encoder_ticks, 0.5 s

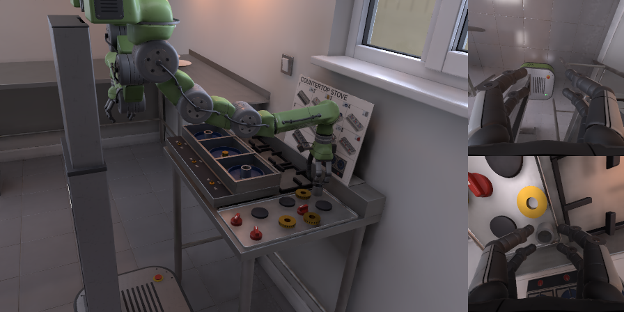R joints 7 39 18 40 139 119 60, 650 -266 69, 0 0 -100, 30 95 0, 36, tips 18 -26 146, 18 26 147, -18 26 147, -18 -26 146. L joints 88 -59 84 87 121 146 -144, 90 453 121, 0 0 -100, 100 6 0, 60, tips 18 38 147, 18 -38 146, -18 -38 146, -18 38 146. Torso joints 750. Base. Camera -189 -1215 728, 41 80 -43, 90 -44 5
2126,2488,2252,2504,3635,3404,2731,36,18,-26,146,18,26,147,-18,26,147,-18,-26,146,3051,1379,3000,3040,3426,3715,413,60,18,38,147,18,-38,146,-18,-38,146,-18,38,146,750,0,0,2048

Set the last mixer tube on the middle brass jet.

2129,2556,2159,2451,3696,3288,2789,36,19,-25,146,18,26,147,-18,26,147,-18,-26,146,3052,1379,2999,3040,3428,3713,413,60,18,38,147,18,-39,147,-18,-39,147,-18,39,147,751,0,0,2048
